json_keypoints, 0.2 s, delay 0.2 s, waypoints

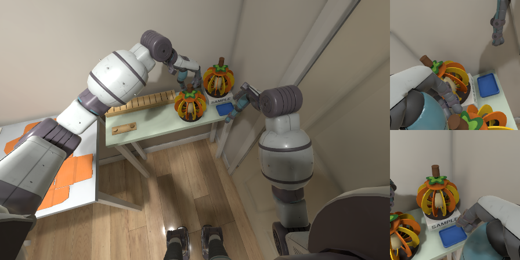R 537 -195 212, 12 46 -88, 88 -46 -12, 119, tips 21 -14 152, 30 130 154, 6 130 155. L 686 -13 208, -1 2 -100, -51 86 2, 31, tips 21 -33 153, 34 -84 155, 9 -84 155. Base. Camera 114 -3 758, 51 -3 -86, -6 -100 0
{"right": {"points": [521.8, -250.5, 317.4, 475.6, -163.0, 220.1, 597.7, -227.4, 203.6], "thumb": [21.3, -13.6, 151.9], "index": [29.9, 129.6, 153.6], "middle": [5.7, 130.2, 154.5]}, "left": {"points": [687.1, -15.1, 328.3, 673.5, 8.4, 208.7, 699.4, -35.0, 207.9], "thumb": [21.4, -32.7, 152.9], "index": [33.9, -83.7, 154.6], "middle": [8.7, -83.7, 154.7]}, "base": [0.0, 0.0, 0.000]}

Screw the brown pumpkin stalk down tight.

{"right": {"points": [522.5, -251.7, 317.4, 476.3, -164.3, 220.2, 598.3, -228.8, 203.6]}, "left": {"points": [686.8, -15.6, 327.7, 661.7, -8.1, 207.8, 711.8, -20.4, 207.7], "thumb": [21.6, -32.4, 152.9], "index": [33.9, -83.2, 154.6], "middle": [8.7, -83.0, 153.5]}, "base": [0.6, 0.4, 0.000]}
